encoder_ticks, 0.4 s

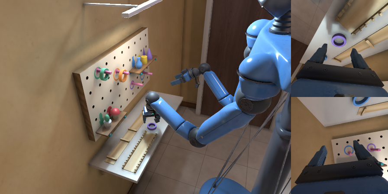R joints 26 -1 132 23 -76 -20, 535 -344 206, 85 0 -52, 0 100 0, 85. L joints -21 26 87 12 -97 -35, 584 -32 78, 18 -29 -94, 86 51 1, 76. Torso joints 643. Base. Camera 143 951 949, 36 -76 -54, -91 -41 -5
2342,2032,3550,2306,1185,1821,85,1804,2343,3039,2184,949,1652,76,643,0,0,2048

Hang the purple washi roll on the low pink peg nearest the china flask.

2447,2076,3497,2346,1074,1747,85,1793,2355,2981,2186,988,1644,76,644,0,0,2048
